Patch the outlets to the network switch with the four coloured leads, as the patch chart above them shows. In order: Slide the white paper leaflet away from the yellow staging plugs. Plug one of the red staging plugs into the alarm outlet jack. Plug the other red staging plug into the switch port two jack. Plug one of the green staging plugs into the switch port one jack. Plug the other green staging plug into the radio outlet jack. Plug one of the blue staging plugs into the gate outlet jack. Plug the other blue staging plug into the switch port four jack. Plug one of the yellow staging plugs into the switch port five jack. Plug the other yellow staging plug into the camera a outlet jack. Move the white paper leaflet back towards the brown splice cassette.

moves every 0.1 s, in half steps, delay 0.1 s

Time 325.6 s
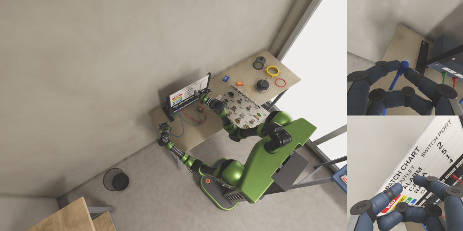C563 R539820463458543580576564505000t500488646i512521646m488478598e621875390 L466882418472570566568466565000t500506644i512484646m488522597e537872321

hold
B500499500
B499491502
B496476505
B493461509
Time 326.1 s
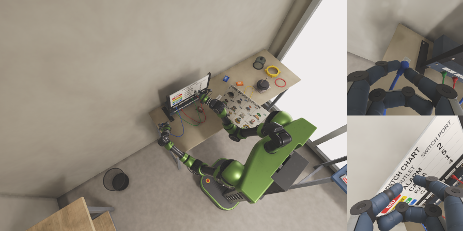C563 R539819463458542580576564506000t500488646i512521646m488478598e622875390 L466882418472570566568466565000t500506644i512484646m488522597e538872321

B492451511
B492449511
B493454510
B494465507
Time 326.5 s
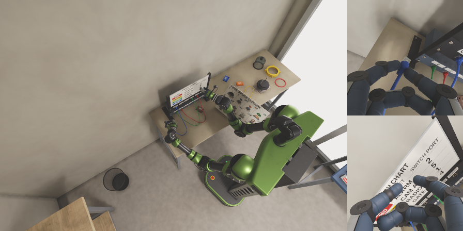C563 R550819470456542579576565507000t500488646i512521646m488478598e637875401 L478881424470570565566466567000t500506644i512484646m488522597e554872329

B497482504
hold
hold
hold
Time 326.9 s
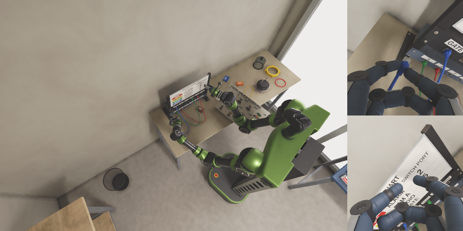C563 R558820476455543578576565509000t500488646i512521646m488478598e643875406 L487881429468570564565467568000t500506644i512484646m488522597e562872334

hold
hold
hold
hold
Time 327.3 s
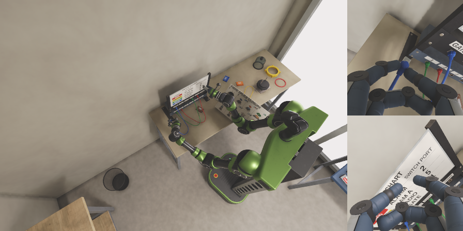C563 R557820475455542578576564509000t500488646i512521646m488478598e643875406 L486882427469570564565466568000t500506644i512484646m488522597e562872333

hold
hold
hold
hold
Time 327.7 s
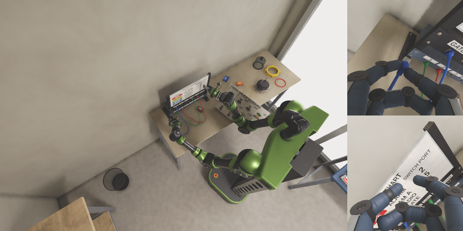C563 R557820475455543578576564509000t500488646i512521646m488478598e643875406 L486882428469570564565466568000t500506644i512484646m488522597e562872334

L506496501
L516494503501500503500
L530488508505500504500
L553480514509500509500
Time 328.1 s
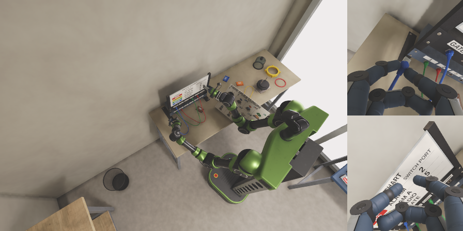C563 R557820475455543578576564509000t500488646i512521646m488478598e643875406 L487881428468570564565466568000t500506644i512484646m488522597e562872333

L574472522512500512500
L590470530512502512500
L596470535512502512500
L598476541511504510500
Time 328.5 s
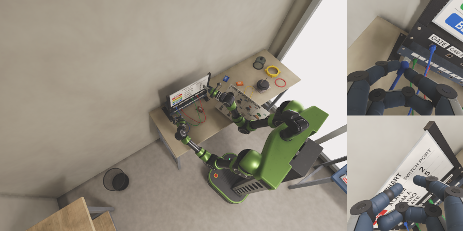C563 R557820475455543578576564509000t500488646i512521646m488478598e643875406 L498877432464564568567466566000t500506644i512484646m488522597e571876331

L595484546510506507500
L590496552510506503500
L586510557507506499500
L576526563502506496500
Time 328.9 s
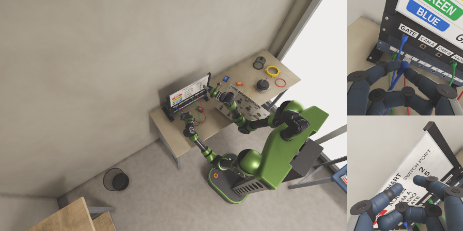C563 R557820475455543578576564509000t500488646i512521646m488478598e643875406 L514874440463558573570466562000t500506644i512484646m488522597e579879330

L566542565498504495500
L550556566495502493500
L538570565491500491500
L528576562489498490500
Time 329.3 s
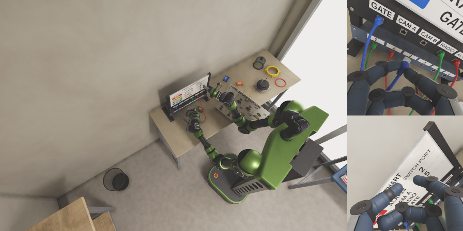C563 R557820475455543578576564509000t500488646i512521646m488478598e643875406 L526881452467559574571464561000t500506644i512484646m488522597e582879333

L525580559486498491500
L529578559486498491500
L536574559486498493500
L546564560489500495500
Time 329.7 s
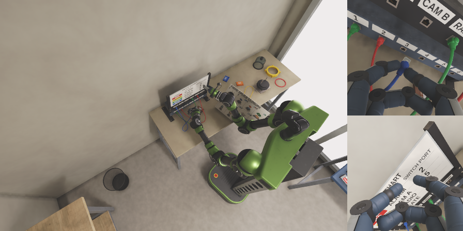C563 R557820475455543578576564509000t500488646i512521646m488478598e643875406 L531896463470566568568465564000t500506644i512484646m488522597e581876340

L552552558490502497500
L543536554
L527520551496502500500
L509510537
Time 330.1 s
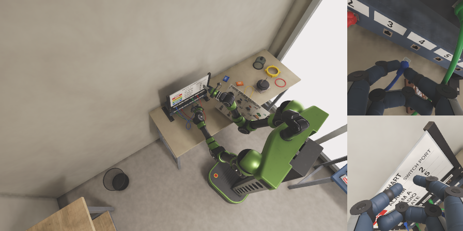C563 R557820475455543578576564509000t500488646i512521646m488478598e643875406 L539906474471571564567467566000t500506644i512484646m488522597e581873348

L499502524
L495500511
hold
hold
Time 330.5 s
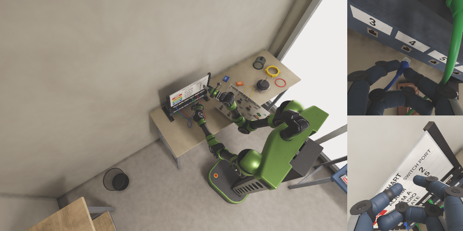C563 R557820475455543578576564509000t500488646i512521646m488478598e643875406 L540908479472572564568468566000t500506644i512484646m488522597e580870353

hold
hold
hold
hold
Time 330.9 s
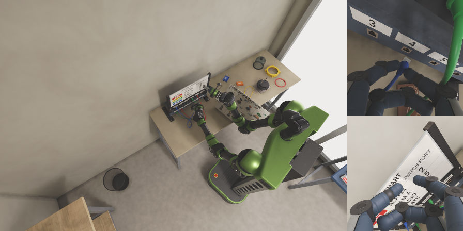C563 R557820475455543578576564509000t500488646i512521646m488478598e643875406 L539908479472572564568468566000t500506644i512484646m488522597e580869354

L501498498
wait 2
L498498499502498501500
L496498500504496502500
L494498499505494504500
L494498499505494504500
hold
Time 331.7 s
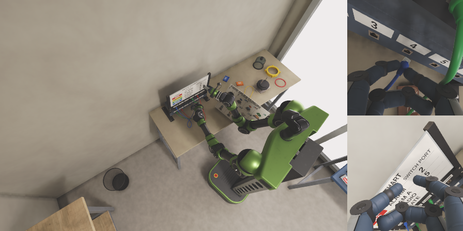C563 R557820475455543578576564509000t500488646i512521646m488478598e643875406 L539908480470571564567467567000t500506644i512484646m488522597e580870353

L498496499
hold
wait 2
L499498502
L496498505
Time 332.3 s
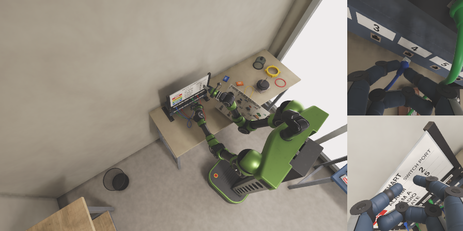C563 R557820475455543578576564509000t500488646i512521646m488478598e643875406 L538907480468569565566468567000t500506644i512484646m488522597e580870353

L494498508
L494498508
L497498507
hold
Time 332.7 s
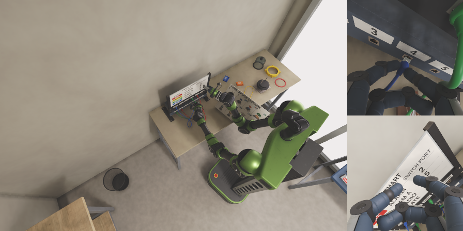C563 R557820475455543578576564509000t500488646i512521646m488478598e643875406 L537907481468569565566467567000t500506644i512484646m488522597e579869354

L500498500
hold
L498498499
L496498498
hold
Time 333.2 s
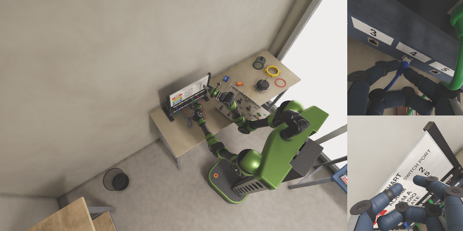C563 R557820475455543578576564509000t500488646i512521646m488478598e643875406 L536907482468569565566467567000t500506644i512484646m488522597e579868355

L497498496
L500498500500490500500
L503498504500478500500
L507498508500468500500
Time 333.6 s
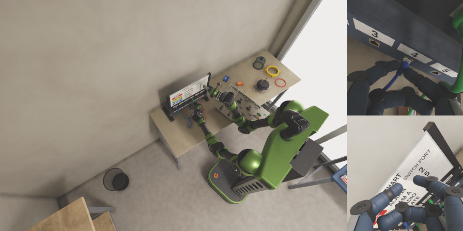C563 R557820475455543578576564509000t500488646i512521646m488478598e643875406 L536907482467569564565467568000t500506644i512484646m488522597e579868355

L508498511502468501500
L505500509502476501500
L503500508
hold
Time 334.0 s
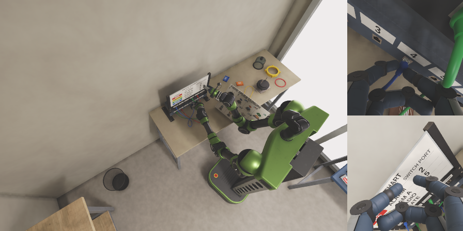C563 R558819475455542578576564509000t500488646i512521646m488478598e643875406 L537907483458569558554467578000t500505643i512483646m488522597e582869356

hold
hold
L499500506497492505500
L499502511494486508500
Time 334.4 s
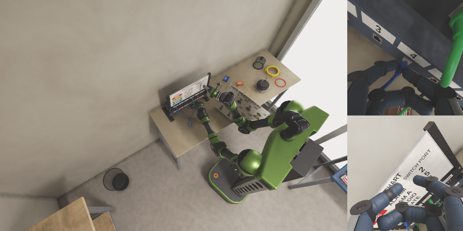C563 R557820475455542578576564509000t500488646i512521646m488478598e643875406 L537907483456569557551467579000t500504643i512482646m488522597e583869356

L498500513494488508500
L497500512
L495500511499498502500
L495500511
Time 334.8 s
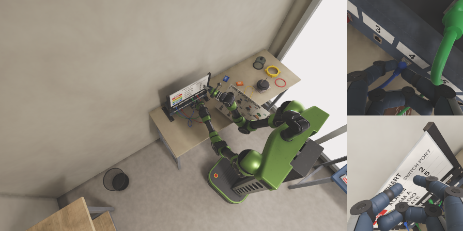C563 R558819475455542578576565509000t500488646i512521646m488478598e643875406 L537907484450569552547471583000t500502642i512481646m488522597e584867359

hold
L494500508
hold
hold
L497502507498492508500
